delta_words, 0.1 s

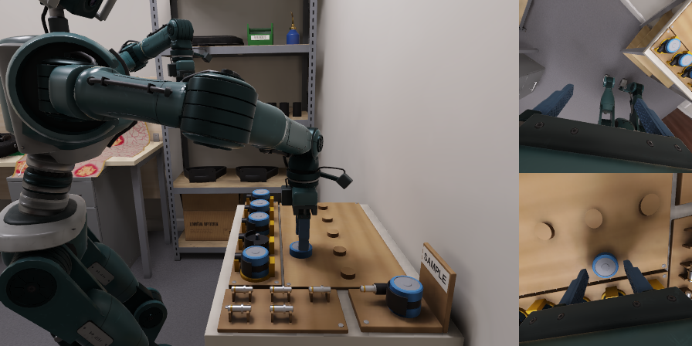R 86 346 695, -1 100 0, -2 0 -100, 64. L -234 86 1123, 0 100 0, 39 0 -92, 110. Base. Camera 387, -1 28 96, 100 2 0

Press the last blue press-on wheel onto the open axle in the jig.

R right 5 down 1 tipaway 0 L right 0 B500500500
